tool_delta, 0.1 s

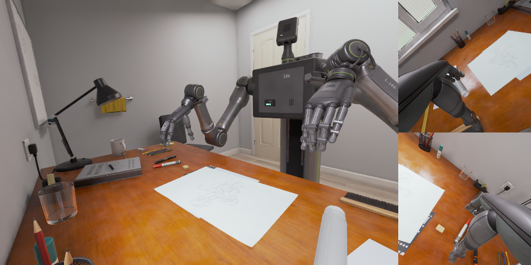R -101 179 824, 0 100 0, -80 0 -60, 114, tips 18 -13 147, 25 124 148, 5 125 149, -15 125 145, -33 123 122. L 320 131 487, 0 100 0, 80 0 60, 114, tips 18 13 147, 25 -124 148, 5 -125 149, -15 -125 145, -33 -123 122. Camera 1057, -1 18 98, 100 7 0

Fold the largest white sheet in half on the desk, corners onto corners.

R500500501500500500500t513508502i501506498m500502500 L500500500500500500500
